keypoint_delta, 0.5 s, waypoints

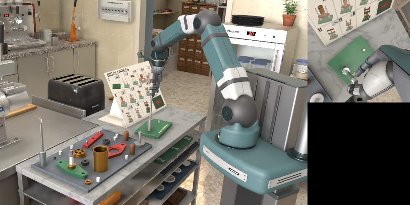R 16 460 1448, -17 80 -58, 22 60 76, 11, tips 15 29 124, 15 66 125, 6 44 74. Base. Camera 670, 2 33 94, 100 -6 0

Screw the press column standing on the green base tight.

R421500474675504558628498538t500500500i500499500m500500500 B500500500
